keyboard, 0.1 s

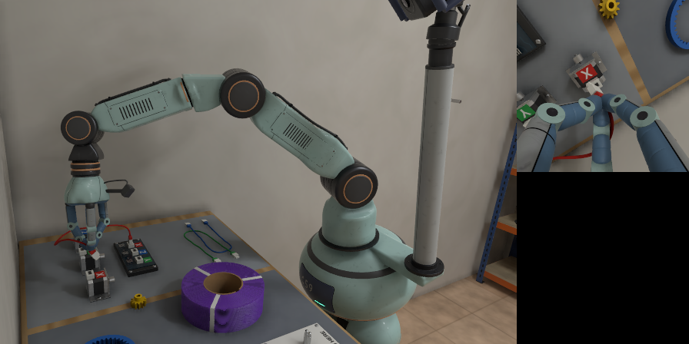R -348 422 777, 7 98 -20, -49 -14 -86, 0, tips 0 -9 146, 6 1 149, -6 1 149. Base. Camera 552, 2 29 96, 100 -6 0

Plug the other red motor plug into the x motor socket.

> f1 k2 q5 j1 z5 thumb 0 1 -2 index -1 0 -1 middle 1 -1 -1
